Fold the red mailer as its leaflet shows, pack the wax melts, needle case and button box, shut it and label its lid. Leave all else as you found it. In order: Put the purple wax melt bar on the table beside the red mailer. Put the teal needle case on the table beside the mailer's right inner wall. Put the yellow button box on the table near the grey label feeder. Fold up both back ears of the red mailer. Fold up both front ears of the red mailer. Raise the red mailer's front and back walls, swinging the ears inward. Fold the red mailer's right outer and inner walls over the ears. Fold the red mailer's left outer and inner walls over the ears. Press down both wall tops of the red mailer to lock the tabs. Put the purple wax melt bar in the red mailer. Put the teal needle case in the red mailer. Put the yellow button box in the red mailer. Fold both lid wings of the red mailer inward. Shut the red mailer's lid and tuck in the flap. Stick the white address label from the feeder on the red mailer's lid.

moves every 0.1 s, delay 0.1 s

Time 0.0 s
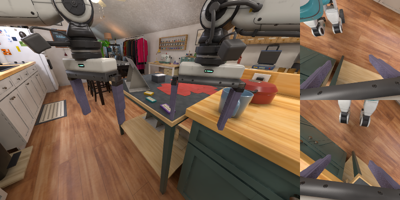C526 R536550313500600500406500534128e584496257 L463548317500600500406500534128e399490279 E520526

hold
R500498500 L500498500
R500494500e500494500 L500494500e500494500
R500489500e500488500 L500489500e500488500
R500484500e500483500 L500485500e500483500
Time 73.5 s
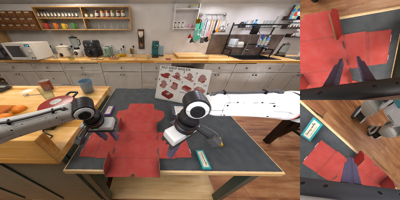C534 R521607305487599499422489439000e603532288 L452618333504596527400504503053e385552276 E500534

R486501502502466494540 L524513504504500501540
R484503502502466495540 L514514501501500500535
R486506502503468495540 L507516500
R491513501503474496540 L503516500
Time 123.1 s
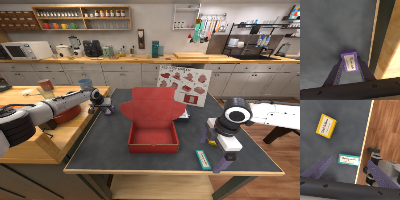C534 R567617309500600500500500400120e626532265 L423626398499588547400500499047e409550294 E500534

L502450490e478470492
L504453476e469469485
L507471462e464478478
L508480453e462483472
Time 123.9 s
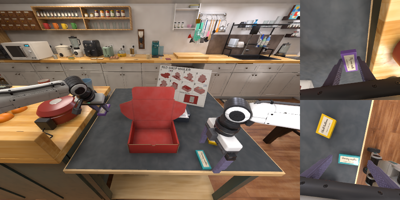C534 R567616309500600500500500400120e626532265 L428602369499588548400500499047e384534277 E500534

L531495447
L539500450
L544503454
L549504462
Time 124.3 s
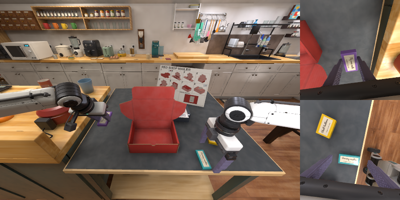C534 R567616309500600500500500400120e626532265 L441598346499588548400499500047e380531271 E500534

L555504472e531495532
L560503485499501500500e542493538
L562501497e550495538
L563500504e554498534
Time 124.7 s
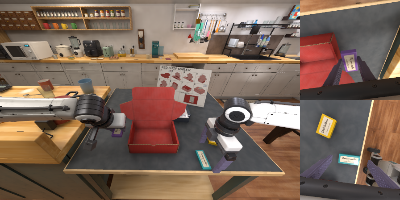C534 R567616309500600500500500400120e626532265 L465601333499588548400499500047e393530284 E500534

L563500506e558501529
L548500505e543500518
L523500502
hold
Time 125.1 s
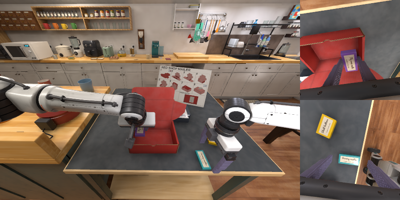C534 R567617309500600500500500400120e625532265 L491601335499588547400499500047e417530297 E500534

hold
hold
R500500500
L500503500
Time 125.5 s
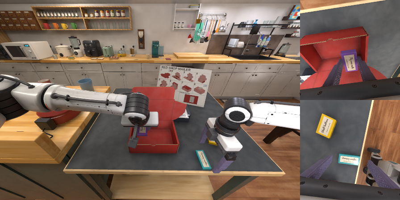C534 R567616309500600500500500400120e626532265 L492601335500588547400500501047e418529297 E500534

L499520501
L500539501
L500547501
Re500499500 L500545500e503524502
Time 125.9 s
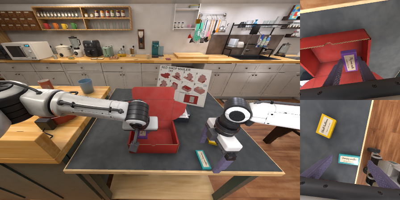C534 R567616309500600500500500400120e626532265 L492610335500588547400499500047e419535298 E500534

L500533499e503515501
L500520499500501499512
L500510500
L499503501500500500500
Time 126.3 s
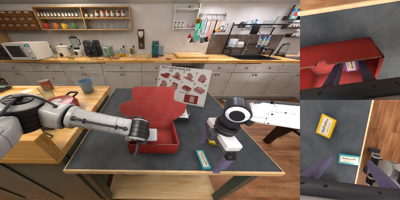C534 R567616309500600500500500400120e625532265 L492625335500588547400500501047e420543298 E500534

hold
hold
hold
R496515500 L500476499
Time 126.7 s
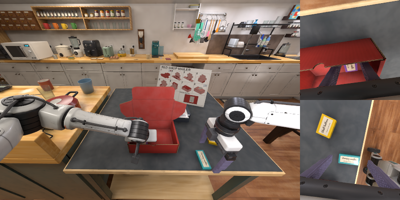C534 R567616309500600500500500400120e625532265 L492626335500588547400500501059e420543298 E500534

R492529500500499500500 L500452499
R494527500 L496445500499501500500e491469496
R498518500 L489452500497503500500e482471492
R499509500 L471469499493507500500e464481484
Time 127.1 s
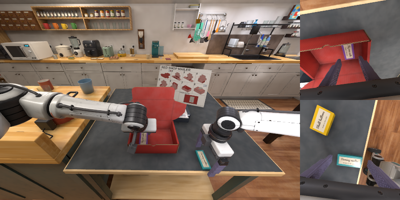C534 R565627309500600499501499400120e623535269 L490607335501589546400500503059e417535297 E500534

L454486498490511500500
L447493498488514500500
L446495498488514500500
L447495498488514500500
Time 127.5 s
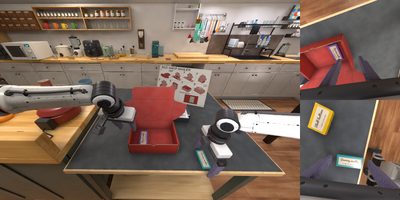C534 R564628309500600500501500400120e623536269 L470600334508595531402502520059e398530288 E500534

L447495497488514500500
L446495498488514500500e477501477
L449495498489513500500e484498482
L469496498493508501500e493500492
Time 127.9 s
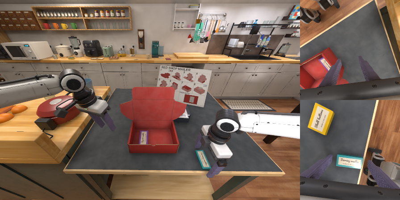C534 R564628309500600500501500400120e623536269 L446597333514598511408509539059e383532275 E500534

hold
L500500500
hold
R500500500500500500460
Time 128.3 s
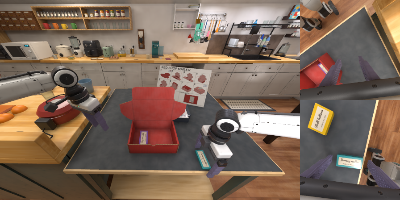C534 R564628309500600500501500400120e623536269 L441596333514599507410510543059e381532273 E500534

R500500500500500500460
R500500500500500500460
hold
hold
R500500500500500500479
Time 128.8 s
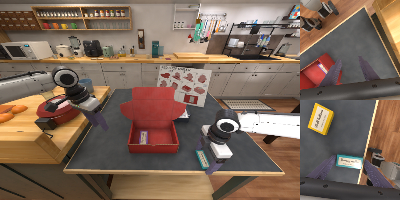C534 R564628309500600500501500400087e623536269 L441597333514599507410509543059e381532273 E500534

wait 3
R500500500500500500490
hold
hold
R498475501500502500500
R494452502500506500500
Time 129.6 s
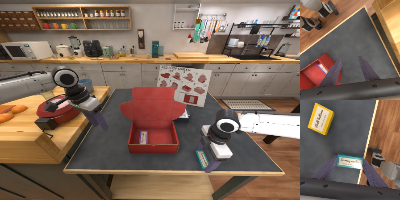C534 R564627309500600499501499400084e623536269 L441597333514599507410509543059e381532273 E500534

R482455505499517500500
R470468510499527500500e479481522
R464478513499532500500
R464483512500534500500
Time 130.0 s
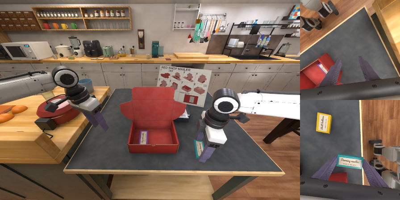C534 R555609313500600499470499405084e619528273 L441596333513599507410509543059e381532273 E500534

R464486511500534500500
R464487512500533501500
R463491512500533501500e469490520
R462495512500533500500e466490520
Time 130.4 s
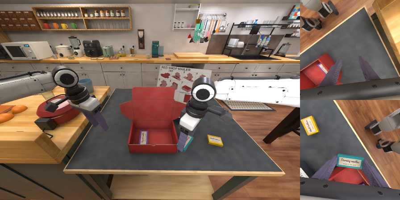C534 R539603318499600499427499432084e607524284 L441596333513599507410509543059e381532273 E500534

R462498513500534500500e465494519
R462500513501534500500e464497517
R463501513501533500500e462497515
R465500512501531500500
